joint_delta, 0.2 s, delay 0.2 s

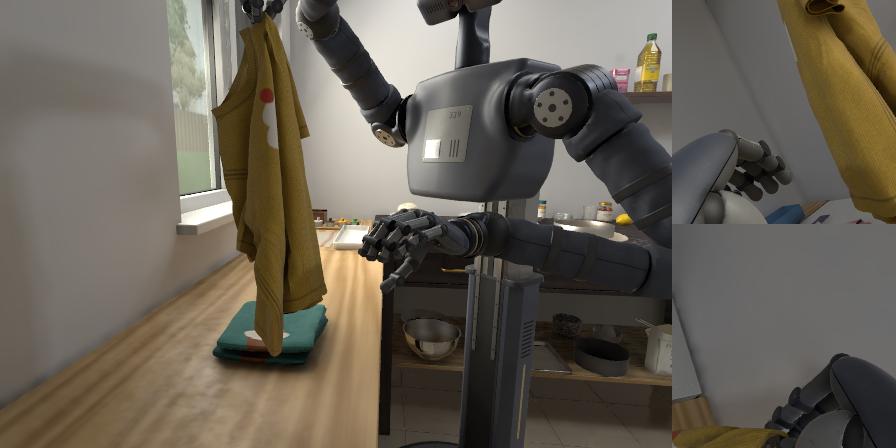R joints 130 -3 -93 72 79 -93 68, 553 80 1391, 20 -21 -96, 98 0 21, 0, tips 15 40 125, 21 53 126, 2 48 126, -13 47 122, -28 49 109. L joints -14 41 -34 139 118 56 -94, 441 195 1061, 82 -1 -57, -56 -14 -81, 54, tips 15 -12 124, 21 -81 126, 4 -81 126, -12 -82 121, -28 -83 109. Torso joints 799. Base. Camera 746 586 1206, -51 -84 -17, -86 52 0

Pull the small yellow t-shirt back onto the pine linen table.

R495486497475496506491500t505539478i498476489m503488493r500500500l500500500 L498390484477439546574501t500500500i500500500m500500500r500500500l500500500 B500500500
